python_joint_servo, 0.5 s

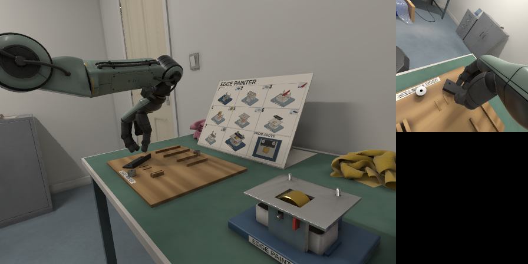R joints 3 42 52 35 -108 -105, 658 76 72, -2 0 -100, -34 94 0, 21, tips 20 37 148, 31 76 150, 8 76 149, -13 49 79. Torso joints 677. Camera 310 -566 251, 68 70 -20, 71 -70 -7
arm.servo_j([0.050, 0.731, 0.912, 0.617, -1.877, -1.839])
arm.gripper.move(0.021)
arm.move_thumb(0.020, 0.037, 0.148)
arm.move_index(0.031, 0.076, 0.150)
arm.move_middle(0.008, 0.076, 0.149)
arm.move_ring(-0.013, 0.049, 0.079)
torso.move(0.677)

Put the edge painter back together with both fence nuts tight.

arm.servo_j([0.021, 0.774, 0.827, 0.592, -1.878, -1.954])
arm.move_thumb(0.020, 0.036, 0.148)
arm.move_ring(-0.013, 0.048, 0.080)
